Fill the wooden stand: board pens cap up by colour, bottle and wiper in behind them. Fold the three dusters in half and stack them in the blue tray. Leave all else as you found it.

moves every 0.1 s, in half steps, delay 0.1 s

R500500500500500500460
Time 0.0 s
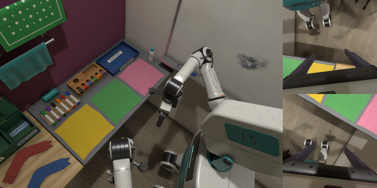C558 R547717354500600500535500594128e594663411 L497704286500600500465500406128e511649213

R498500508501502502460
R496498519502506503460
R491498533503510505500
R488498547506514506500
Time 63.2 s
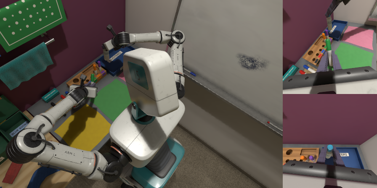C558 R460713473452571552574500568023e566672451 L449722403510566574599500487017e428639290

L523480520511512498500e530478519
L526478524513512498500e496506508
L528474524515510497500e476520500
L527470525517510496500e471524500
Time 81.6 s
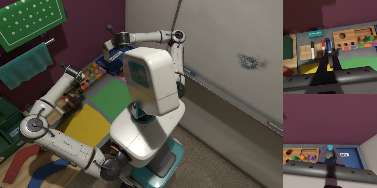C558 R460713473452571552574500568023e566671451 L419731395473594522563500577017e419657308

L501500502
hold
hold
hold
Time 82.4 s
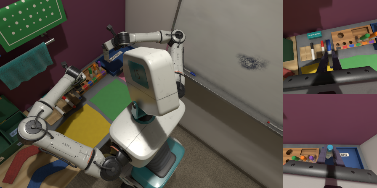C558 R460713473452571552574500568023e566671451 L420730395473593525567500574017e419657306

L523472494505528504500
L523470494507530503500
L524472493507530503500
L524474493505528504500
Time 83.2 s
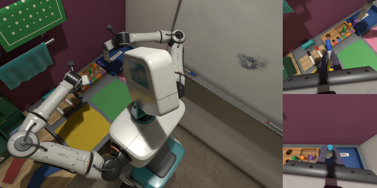C558 R460713473452571552574500568023e566671451 L430718393482588543592500539017e416656294

L504494499
L503498501500502500500
L500500500
hold
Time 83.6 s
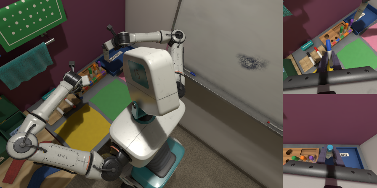C558 R460713473452571552574500568023e566671451 L431717393483588544593500536017e416656293

hold
L503502501
L508504504503504501500e504494499
L518508509504510502500e504492499
L528510513506514501500e502496503
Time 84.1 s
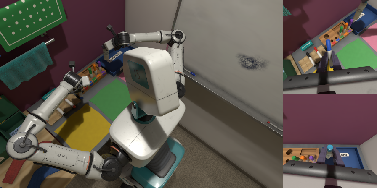C558 R460713473452571552574500568023e566671451 L432717393484588545594500535017e416656292

L537514516507520503500e503496505
L545516520508524502500e504494507
L555514523511526502500e506490508
L560512525513530501500e508488509
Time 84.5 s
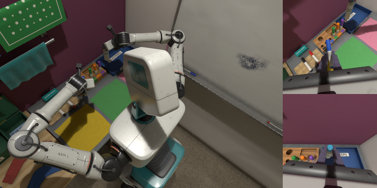C558 R460713473452571552574500568023e566671451 L440720396489585551598500521017e417654294

L566510526514532500500e511484509
L568508526516532499500e514480510
L567502527519532499500e519474511
L566496526518532498500e523470513
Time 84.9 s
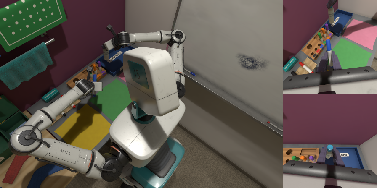C558 R460713473452571552574500568023e566671451 L452723401500580560600500501017e419650296

L562490523518530498500e531464513
L553488522518526495500e538456513
L545486520515520494500e549450515
L537484519515516494500e558448518
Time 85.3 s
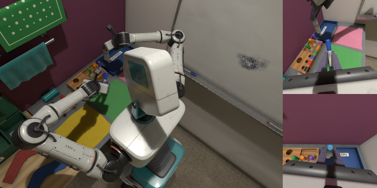C558 R460713473452571552574500568023e566671451 L466722407516571568597500477017e426642299

L528484517515514494500e553458517
L523480516515512494500e528480513
L518478519517510496500e498504508
L515478522517508493500e479520505
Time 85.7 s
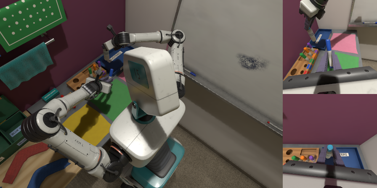C558 R460713473452571552574500568023e566671451 L474717412529560574593499464017e436633303

L507476524519504492500e470528501
L499474523522502493500e464534497
L489476522523496492500e463538496
L477478523525490490500e461542495
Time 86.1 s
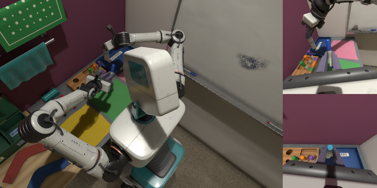C558 R460713473452571552574500568023e566671451 L476712417534548581592500461017e431639303

L460480522525484490500e457550493
L441488520526476492500e453560491
L427498513527468494500e453568491
L422506507527464496500e455576494
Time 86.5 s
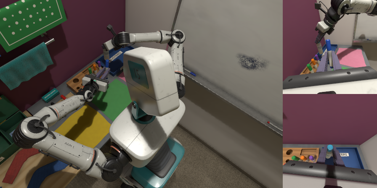C558 R460713473452571552574500568023e566671451 L467708422526529592596499473017e421650302

L427512499522466497500e462572494
L432516493519468499500e469570497
L437516489516470502500e476562497
L444518485513474501500e483554497
